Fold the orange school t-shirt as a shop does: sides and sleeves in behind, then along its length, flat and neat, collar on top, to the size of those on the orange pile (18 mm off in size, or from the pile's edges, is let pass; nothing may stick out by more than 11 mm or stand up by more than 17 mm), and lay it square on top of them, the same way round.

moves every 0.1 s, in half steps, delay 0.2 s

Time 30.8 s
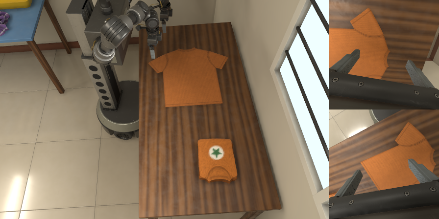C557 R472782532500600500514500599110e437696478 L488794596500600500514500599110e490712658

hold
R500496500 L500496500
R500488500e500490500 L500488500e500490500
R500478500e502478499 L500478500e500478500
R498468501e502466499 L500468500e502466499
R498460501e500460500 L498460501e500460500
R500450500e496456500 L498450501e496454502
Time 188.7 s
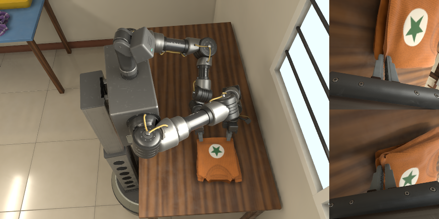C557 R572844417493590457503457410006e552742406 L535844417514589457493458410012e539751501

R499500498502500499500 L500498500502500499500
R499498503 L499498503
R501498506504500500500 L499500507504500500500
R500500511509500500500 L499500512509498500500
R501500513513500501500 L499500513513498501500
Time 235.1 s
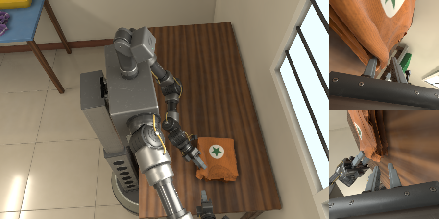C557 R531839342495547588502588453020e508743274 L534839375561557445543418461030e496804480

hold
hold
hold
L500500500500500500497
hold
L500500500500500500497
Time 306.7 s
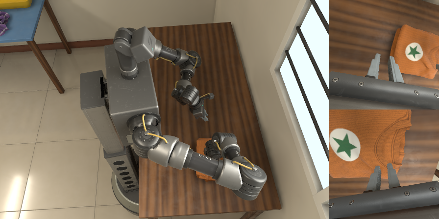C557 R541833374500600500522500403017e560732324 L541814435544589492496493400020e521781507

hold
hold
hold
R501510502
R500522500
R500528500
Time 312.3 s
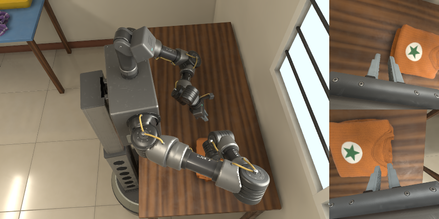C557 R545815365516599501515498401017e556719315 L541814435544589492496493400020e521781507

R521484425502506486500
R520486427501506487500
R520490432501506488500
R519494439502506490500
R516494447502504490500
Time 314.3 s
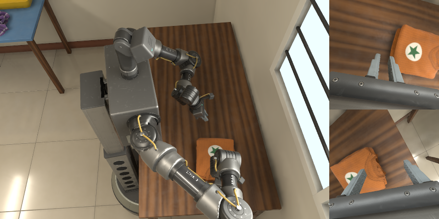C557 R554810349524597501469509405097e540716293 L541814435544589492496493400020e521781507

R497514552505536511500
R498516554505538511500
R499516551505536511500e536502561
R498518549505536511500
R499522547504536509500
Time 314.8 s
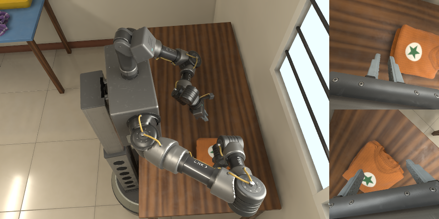C557 R554814363514599500438509422100e553717310 L541814435544589492496493400020e521781507

R497524543503536507500
R498526540503538507500
R498528536501538508500
R501528530501536506500
R500528529502536504500
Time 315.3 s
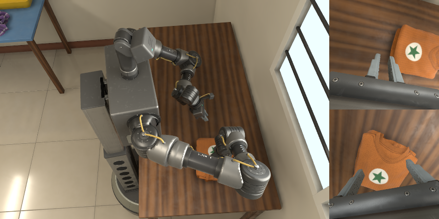C557 R554819374506600500417505445100e560721323 L541814435544589492496493400020e521781507

R499530522502536504500
R499530518502534504500
R498530514501532502500
R499530512501528502500e502522514
R499528507499524503500e502518514
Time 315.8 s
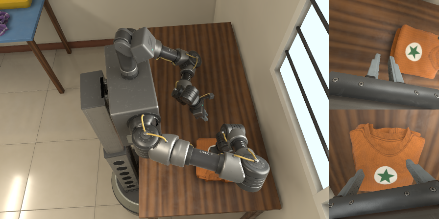C557 R554828382501600500402501479100e562728330 L541814435544589492496493400020e521781507

R500526504500518500500
R500524504500512500500
R501522502500508500500
R500524500
R500526500
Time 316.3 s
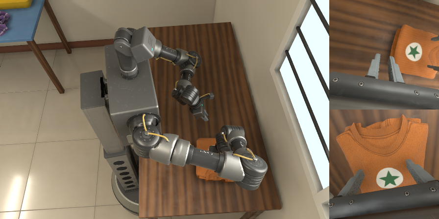C557 R554836384500600500400500499100e563734333 L541814435544589492496493400020e521781507

R500524500
R500522500
R500516500
R498514501
R500510500
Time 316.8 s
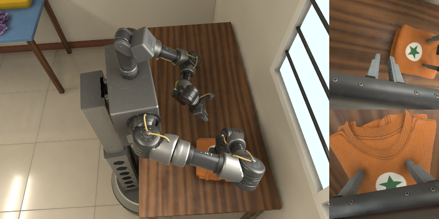C557 R554842384500600500400500501100e562739334 L541814435544589492496493400020e521781507

R500506500
hold
hold
R500506500
R500508500
hold
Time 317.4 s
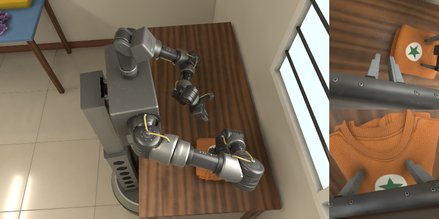C557 R554844384499600500400499501100e562740334 L541814435544589492496493400020e521781507

R500504500
R500494500
R501484497
R502474495
R502468490
R502470486500500500500e501470487
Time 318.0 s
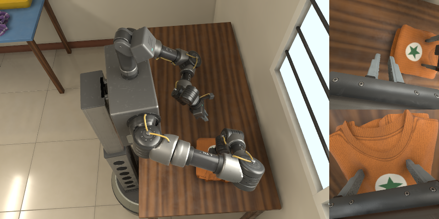C557 R554843384499600500400499500100e562739334 L541814435544589492496493400020e521781507

R503474481501500502500
R503480477
R504488474499500503500
R503498472
R503506472
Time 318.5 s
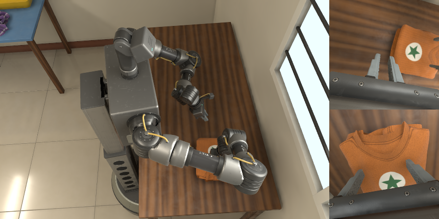C557 R554835380499600500400499501100e561733328 L541814435544589492496493400020e521781507

R503514477501500502500
R504520479
R503526483
R501528488
R499528494498500501500
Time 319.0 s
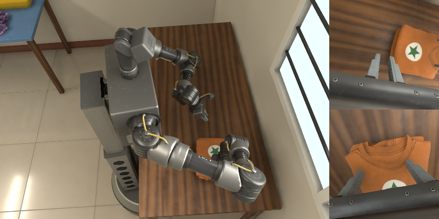C557 R555838373497600500400497501100e559734322 L541814435544589492496493400020e521781507

R500526496
R500514500500500500500
R500504500
R501502497
R500502496
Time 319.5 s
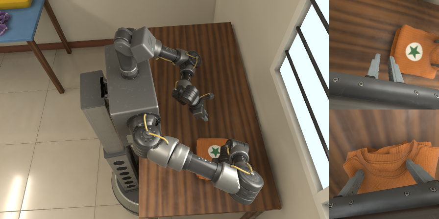C557 R556844371497600499400497501100e558738322 L541814435544589492496493400020e521781507

R500502496
R502502495
R501502493
hold
R500500496
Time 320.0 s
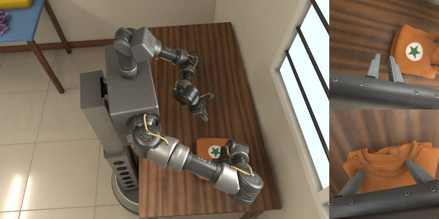C557 R556844371497600500400497501100e558738321 L541814435544589492496493400020e521781507

hold
hold
R499502498
R499500498
R499488498
R499474498
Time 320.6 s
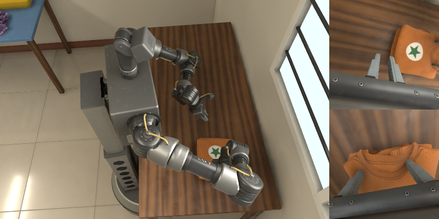C557 R556844370497600500400497501100e557738320 L541814435544589492496493400020e521781507

R501462497
R500456496502500499500e499464487
R499452494504500500500
R500452491504500500510
R501450487506500499500
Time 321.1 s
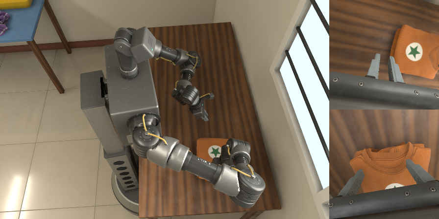C557 R556835369497600501400497501100e557733318 L541814435544589492496493400020e521781507

R500450480508500499500
R502452475511500500500
R501456473511500500500
R501460469513500499500
R502464464515500500500
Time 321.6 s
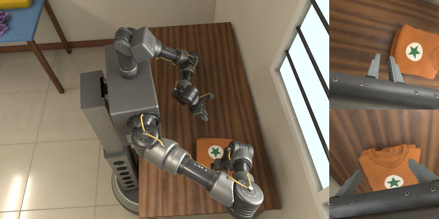C557 R556822364498600508400498501110e551724307 L541814435544589492496493400020e521781507

R503470462515500500500
R503476462515500500500
R503480462515500500500
R502486464513500501500
R501490469513500501500
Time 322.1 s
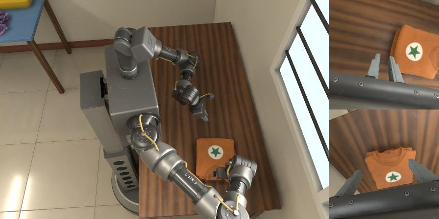C557 R557814354499598522400499500110e537720290 L541814435544589492496493400020e521781507

R501492473512502501500
R502496484
R501500493502500499500
hold
R499500503
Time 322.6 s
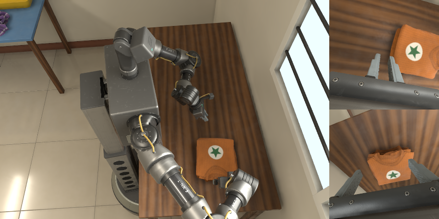C557 R557812347498595531400498501110e525721281 L541814435544589492496493400020e521781507

L500500500500500500540
L500500500500500500540
L500500500500500500540
L498500501500500500540
L498500501500500500540
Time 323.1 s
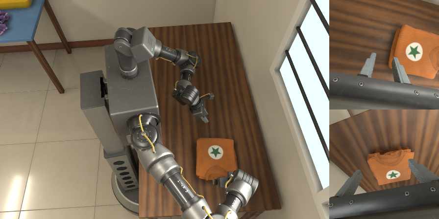C557 R557812347499595531400498501110e525721280 L541814435544589492496493400038e521781507

L500500500500500500540
L500500500500500500529
hold
hold
hold
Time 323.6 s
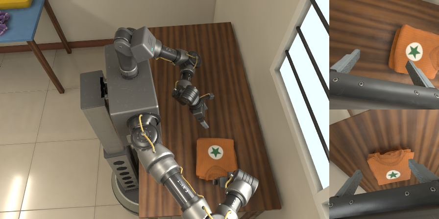C557 R557812347498595531400498501110e525721280 L541814435544589492496493400110e521781507

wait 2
R498498514499492498460 L499498512500500500460
R497498528496484495460e529488520 L496498521500500500460
R496500541494476492460 L496498530500500500460
R496498545494472492500 L496500535
R496498550494468492460 L495498537
R495500553493466490460 L493498538
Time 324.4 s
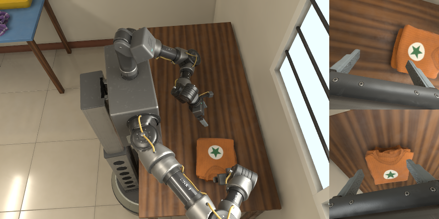C557 R556812352499596528401501490095e530720284 L540814439544589492496493400110e520780510

R494502555491464491460 L495498542e490490542
R494504560491464491460 L494498544500500500460
R495504566492466493473 L494498544500500500466
R494504569492464493500 L493498543
R492506569490464493500e560492594 L493498538
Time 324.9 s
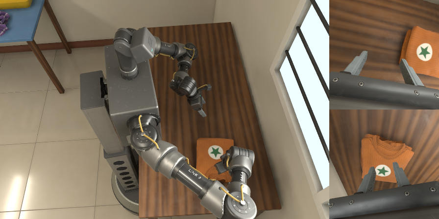C557 R555812367499598521409508459034e544718298 L539813450544589492496493400070e517779521

R493510571490464493500e557496602 L496498535
R493512571491464495500e549500599 L496498530
R494512570493464494500e540504598 L495498524
R494516569493464494500e533508599 L497500512
R494518564494464496500e525510596
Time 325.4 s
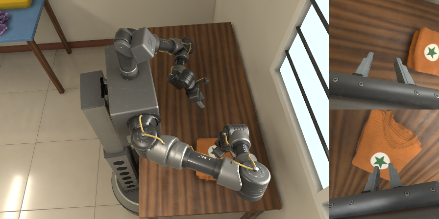C557 R554814386499599513428508431022e560718323 L538813460544589492496493400050e512778531

R492522561494464496500e520512594
R495524557494464496500
R495528553495464498500
R495528548495466498500 L498500501
R495530544495468498500
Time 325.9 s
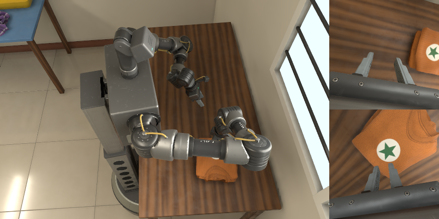C557 R552819401500600506453505412022e566721348 L537813461544589492496493400050e511777533

R497532537497472497500
R496532530497476499500
R498532525497478499500
R498534521499482498500
R498534514500488500500
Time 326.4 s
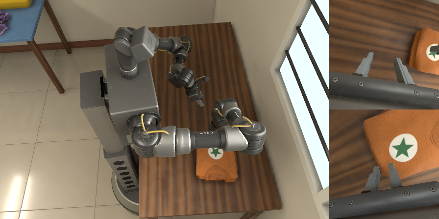C557 R551828414500600501483501401022e567727364 L537813462544589492496493400050e511777533

R498532510500492500500
R499530507500494500500
R500528504
R499524503
R500514500
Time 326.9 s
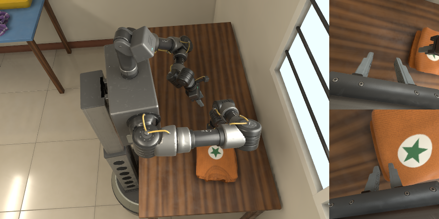C557 R551837418500600500495500400022e566733369 L537813462544589492496493400050e511777533

R500504500
hold
hold
R500508500
R499518498
R499520498e498512505
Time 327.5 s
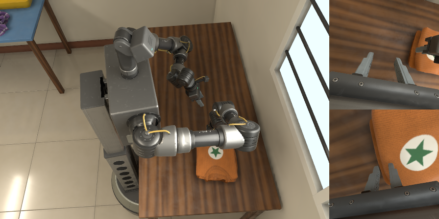C557 R551840418500600500495500400022e565736370 L537813462544589492496493400050e511777533

R500518500e499506507
R500514500e498508505
R500510500
hold
hold
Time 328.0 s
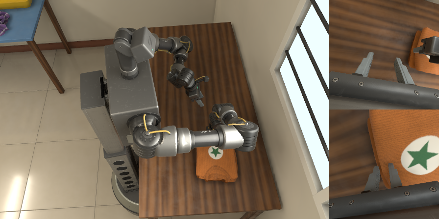C557 R551845418500600500495500400022e565739371 L537813462544589492496493400050e511777533

hold
R500504500
hold
R500504500
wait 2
R499502498500500500497
hold
